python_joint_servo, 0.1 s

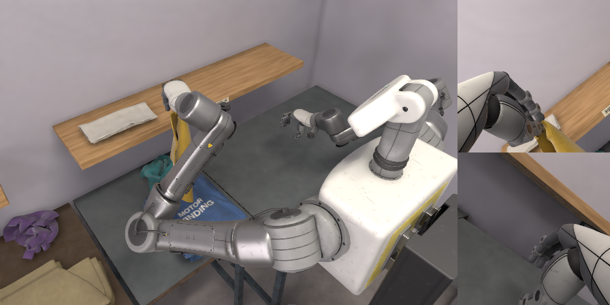R joints 34 80 -71 124 -11 -51 102, 590 -340 205, 38 0 -93, 93 -1 38, 51, tips 13 17 134, 25 85 135, 7 85 135, -11 85 132. L joints 52 36 -19 137 25 -103 46, 617 165 538, 52 -10 -85, -83 15 -53, 0, tips 18 -46 133, 26 -60 136, 7 -60 136, -11 -53 131. Torso joints 813. Base. Camera -144 594 1139, 57 -47 -67, -64 -77 0
right.servo_j([0.591, 1.394, -1.242, 2.166, -0.184, -0.887, 1.780])
right.gripper.move(0.051)
right.move_thumb(0.013, 0.017, 0.134)
right.move_index(0.025, 0.085, 0.135)
right.move_middle(0.007, 0.085, 0.135)
right.move_ring(-0.011, 0.085, 0.132)
left.servo_j([0.913, 0.632, -0.332, 2.393, 0.437, -1.795, 0.801])
left.gripper.move(0.000)
left.move_thumb(0.018, -0.046, 0.133)
left.move_index(0.026, -0.060, 0.136)
left.move_middle(0.007, -0.060, 0.136)
left.move_ring(-0.011, -0.053, 0.131)
torso.move(0.813)
base.move(0.000, 0.000, 0.000)

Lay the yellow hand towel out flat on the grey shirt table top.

right.servo_j([0.589, 1.396, -1.241, 2.165, -0.186, -0.883, 1.783])
right.move_index(0.025, 0.084, 0.135)
right.move_middle(0.007, 0.084, 0.135)
right.move_ring(-0.011, 0.086, 0.132)
left.servo_j([0.916, 0.632, -0.334, 2.394, 0.436, -1.799, 0.803])
left.move_thumb(0.020, -0.065, 0.125)
left.move_index(0.023, -0.045, 0.130)
left.move_middle(0.006, -0.052, 0.132)
left.move_ring(-0.011, -0.054, 0.131)
base.move(0.000, -0.055, 0.001)
